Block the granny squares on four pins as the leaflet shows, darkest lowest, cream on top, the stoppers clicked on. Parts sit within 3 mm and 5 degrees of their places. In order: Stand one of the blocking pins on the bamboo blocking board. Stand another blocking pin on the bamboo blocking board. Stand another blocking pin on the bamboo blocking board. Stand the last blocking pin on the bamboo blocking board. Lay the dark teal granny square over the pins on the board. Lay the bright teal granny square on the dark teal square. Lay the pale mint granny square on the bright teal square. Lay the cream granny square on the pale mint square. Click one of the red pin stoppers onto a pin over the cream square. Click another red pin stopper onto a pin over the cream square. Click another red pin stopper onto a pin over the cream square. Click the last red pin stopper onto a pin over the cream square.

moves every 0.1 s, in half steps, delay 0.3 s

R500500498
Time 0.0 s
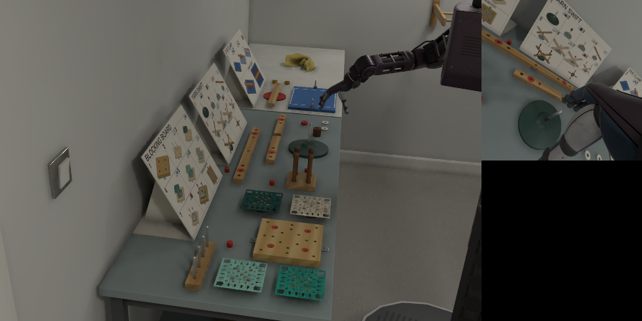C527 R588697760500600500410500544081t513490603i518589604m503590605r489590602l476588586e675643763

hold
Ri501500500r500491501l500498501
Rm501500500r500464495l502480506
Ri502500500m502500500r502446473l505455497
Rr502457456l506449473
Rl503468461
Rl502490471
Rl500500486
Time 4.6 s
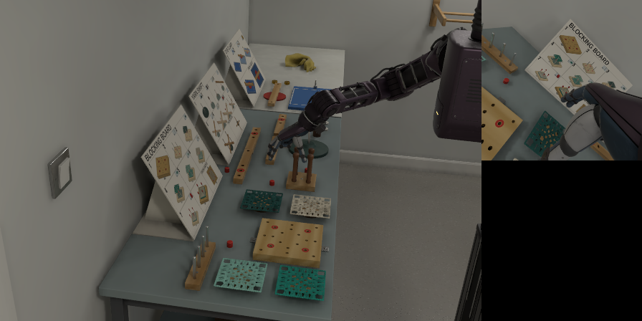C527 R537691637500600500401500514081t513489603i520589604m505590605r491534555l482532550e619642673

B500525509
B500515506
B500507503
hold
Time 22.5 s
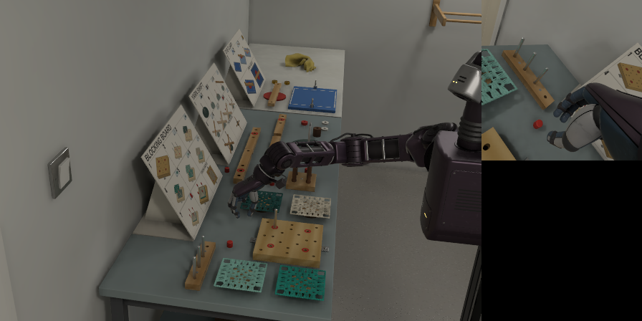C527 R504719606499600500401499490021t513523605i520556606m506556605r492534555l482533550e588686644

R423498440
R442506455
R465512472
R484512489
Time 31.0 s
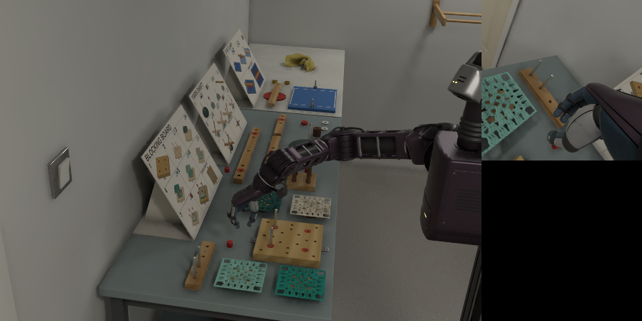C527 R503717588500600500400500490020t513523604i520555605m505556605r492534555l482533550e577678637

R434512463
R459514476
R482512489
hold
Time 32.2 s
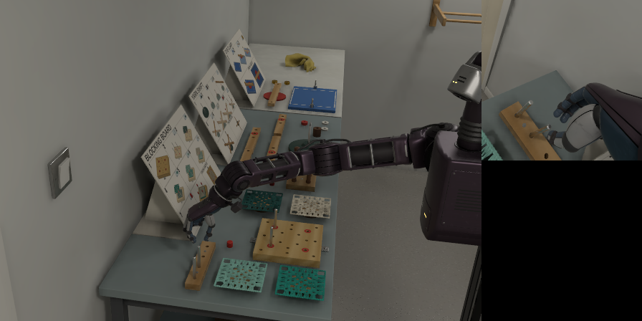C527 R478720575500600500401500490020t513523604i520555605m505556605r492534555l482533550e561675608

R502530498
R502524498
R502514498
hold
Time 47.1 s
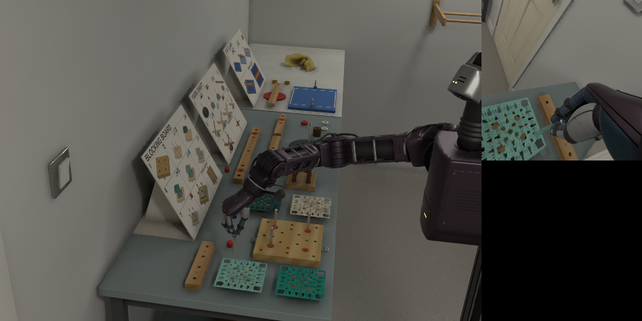C527 R504713575499600501409499460000t513532605i520545606m506543606r492535551l482534546e571679629

R602502543500474498500
R602502543498474498500
R602502543498476498500
R600502541500476498500
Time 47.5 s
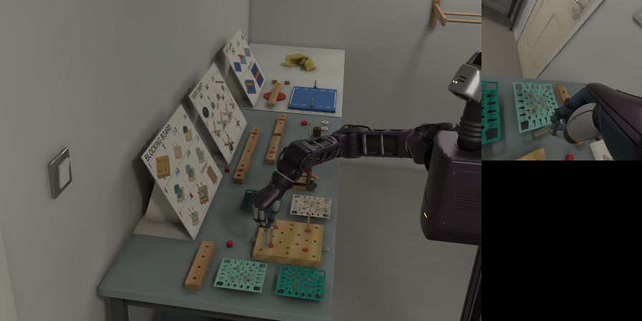C527 R524713584499600501417499445000t513532605i520545606m506543606r492535551l482534546e585679645

R594510539500476498500
R580518534500478498500
R553524523500480498500
R528524509500484498500
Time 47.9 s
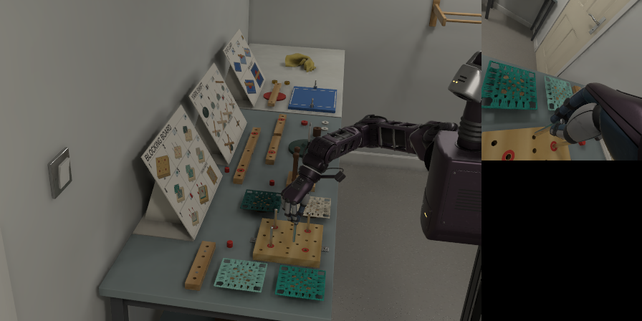C527 R542714592499600500426500433000t513532605i520545606m506543606r492535551l482534546e603675658

R508516502
R502506500
hold
R500500498
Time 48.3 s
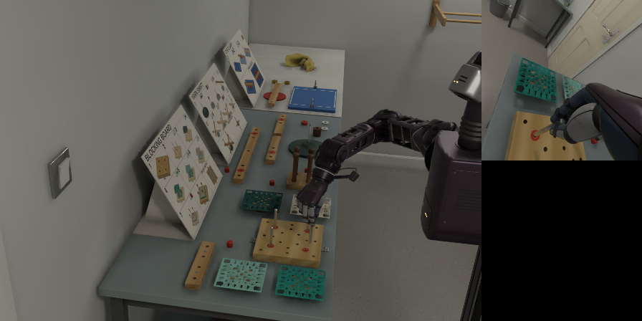C527 R554718597500600500437500423000t513532605i520545606m506543606r492535551l482534546e615672663

hold
R496506498
R490518498
R488524495
R488522495
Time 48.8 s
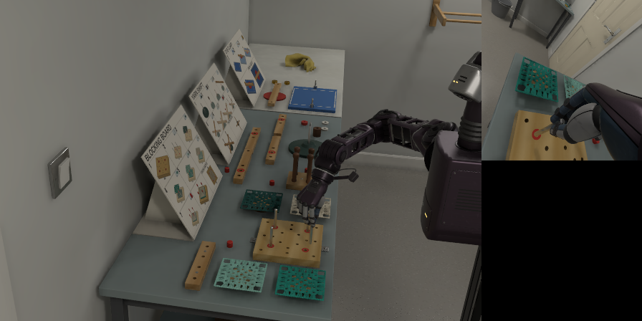C527 R554719598500600500437500422000t513532605i520545606m506543606r492535551l482534546e615672663

R492518496
R496520496
R498522498
R502528500
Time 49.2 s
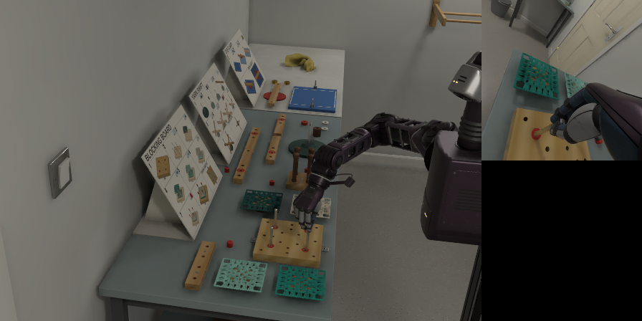C527 R552723597500600500437500422000t513532605i520545606m506543606r492535551l482534546e613675662

R504526500
hold
hold
R500504498
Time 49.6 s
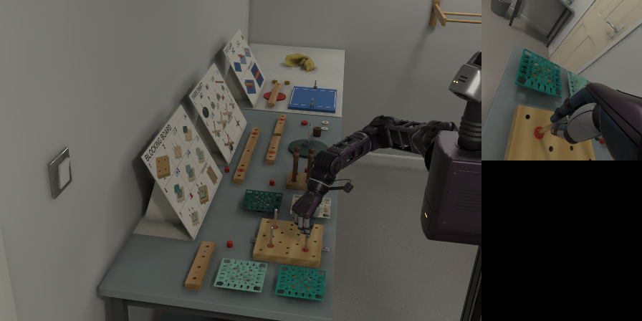C527 R552728597500600500437500422000t512533604i520545606m505540604r492535551l482534546e613677661

hold
R500502498
R502494500
R504486500
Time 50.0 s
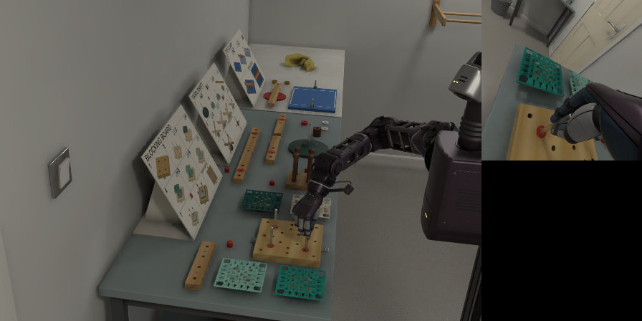C527 R552728597500600500437500422000t512533604i520545606m505540604r492535551l482534546e613677661

R510478502
R516478503
R510492500
R498506498
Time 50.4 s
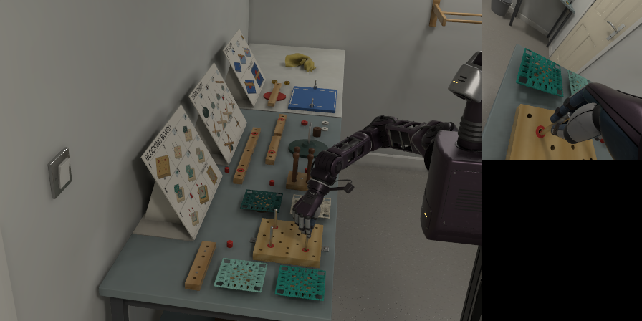C527 R552727597500600500437500422000t512533604i520545606m505540604r492535551l482534546e614677661

hold
hold
hold
hold
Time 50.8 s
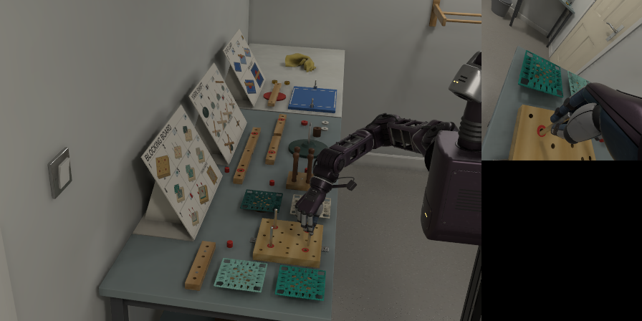C527 R554726598500600500437500423000t512533604i520545606m505540604r492535551l482534546e615675662

R498504494
R494508490
hold
hold
hold
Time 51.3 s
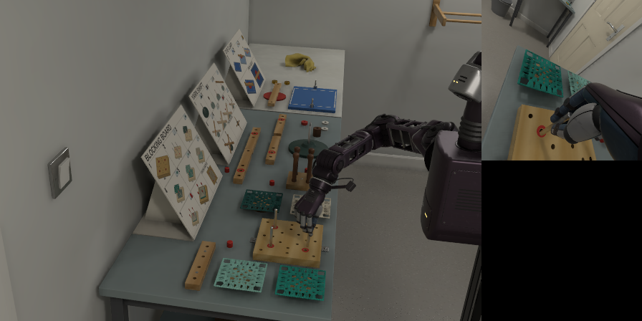C527 R553726597500600500437500422000t512533604i520545606m505540604r492535551l482534546e614676662

R498504498
R494508496
R492510496
R494508496
R498512498
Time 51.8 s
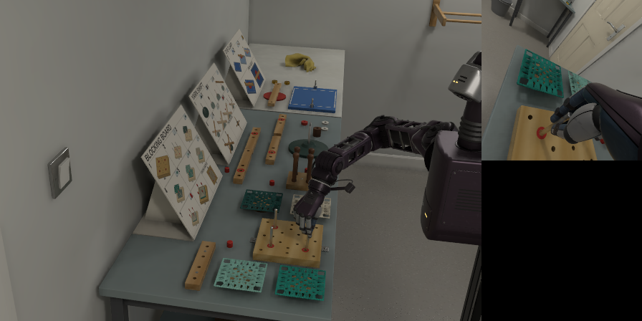C527 R552727597500600500437500423000t512533604i520545606m505540604r492535551l482534546e614677661

R500516498
R500522500
R502522500
R502514500
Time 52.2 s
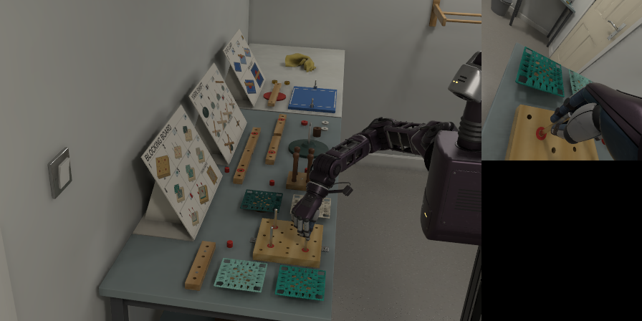C527 R551730596500600500437500422000t512533604i520545606m505540604r492535551l482534546e613678660

hold
hold
R500502498t501503499i499496499m500502500
Rt501498500i500502500m500507501r500500502l500500501
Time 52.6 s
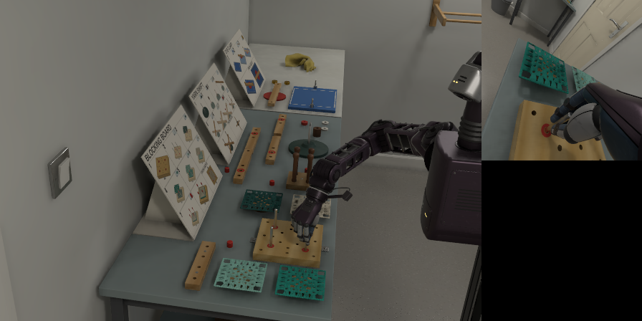C527 R551733597500600500437500422000t512533604i520545606m505540604r492535551l482534546e613679660

Rt501492500i501508499m501514501r500499503
Rt501490500i501510500m500515502l500500501
R500500498t500492500i499509499m500512501r500500502l500500501
Ri499505500m500505500r500500502l500500501
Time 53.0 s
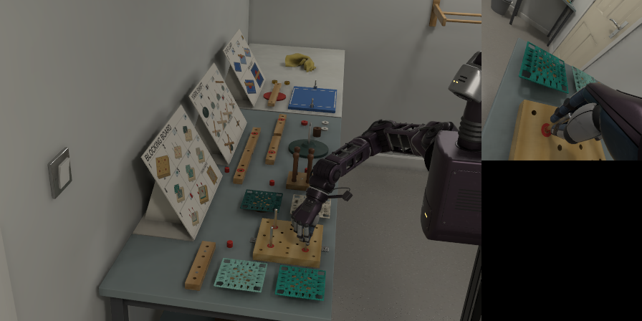C527 R551733597500600500437500423000t512533604i520546606m505541604r492534552l482534546e613679660

Ri499501500m500501500l501499503
Rl501499502
hold
hold
